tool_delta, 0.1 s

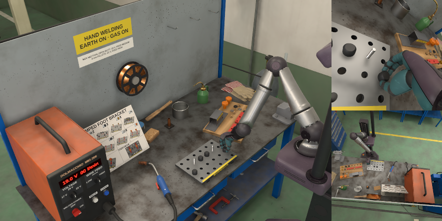R 281 1287 1467, -3 100 -3, -40 1 92, 20, tips 14 30 124, 23 66 125, 5 64 124, -10 43 56, -22 42 51. Base. Camera 1332, -3 57 82, 100 5 0

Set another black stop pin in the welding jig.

R500500502500500500485t503532487i497482493m501487494r500500500l500500500
